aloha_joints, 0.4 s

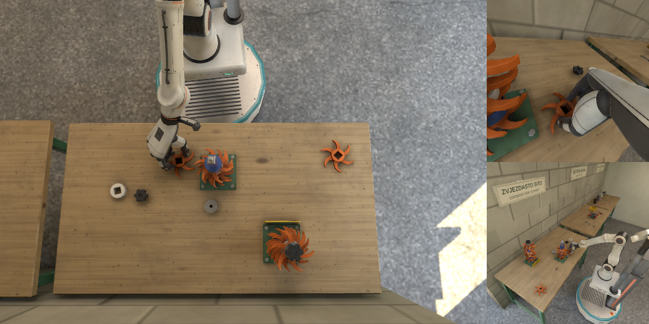R joints 13 -4 137 -63 15 98, 555 -123 23, 26 19 -95, 60 -80 0, 24, tips 21 35 176, 21 99 177, 9 62 97, -14 57 87, -30 57 78. Torso joints 311. Base. Camera 800 103 1214, -17 2 -98, 11 99 0
[0.228, -0.065, 2.395, -1.106, 0.261, 1.708, 0.18, 0.021, 0.035, 0.176, 0.021, 0.099, 0.177, 0.009, 0.062, 0.097, -0.014, 0.057, 0.087, -0.030, 0.057, 0.078, 0.311, 0.000, 0.000, 0.000]

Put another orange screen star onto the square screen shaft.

[0.229, -0.097, 2.377, -0.951, 0.294, 1.531, 0.07, 0.025, 0.073, 0.164, 0.027, 0.062, 0.165, 0.009, 0.062, 0.091, -0.014, 0.058, 0.082, -0.030, 0.058, 0.073, 0.311, 0.000, 0.000, 0.000]
